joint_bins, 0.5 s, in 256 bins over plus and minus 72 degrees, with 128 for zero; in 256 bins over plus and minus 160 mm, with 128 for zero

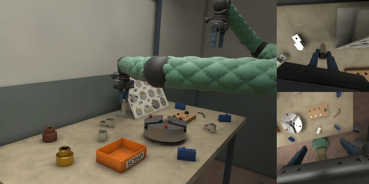R joints 98 49 -64 118 -69 115 -105, 606 -213 461, 0 0 -100, 0 -100 0, 110. L joints 88 16 -91 57 89 -87 25, 1015 58 125, 0 0 -100, -27 -96 0, 25. Torso joints 683. Base. Camera 208 1048 451, 57 -80 -21, -81 -59 5

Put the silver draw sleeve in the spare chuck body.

128 128 128 128 128 128 128 255 128 128 128 128 128 128 128 0 128 128 128 128
